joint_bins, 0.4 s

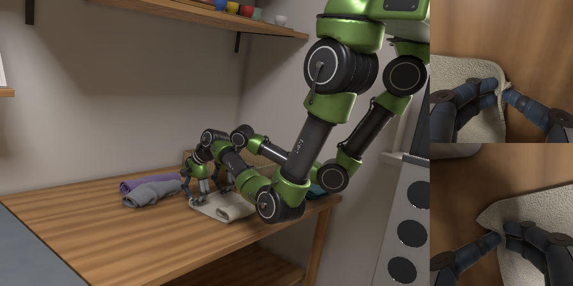R joints -20 15 92 -12 -73 -160, 583 -60 15, -7 0 -100, -100 0 7, 1, tips 0 -8 139, 12 10 142, -12 10 142. L joints -15 10 99 -12 -75 -161, 563 113 16, -7 0 -100, 99 9 -7, 6, tips 0 10 141, 12 -12 143, -12 -13 144. Torso joints 588. Base. Camera -292 1039 533, 63 -74 -23, -73 -67 13

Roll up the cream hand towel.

128 127 128 128 129 129 0 128 130 129 128 126 128 128 126 128 128 127 128 128 129 129 0 128 123 127 128 133 127 128 133 127 128 128 128 128
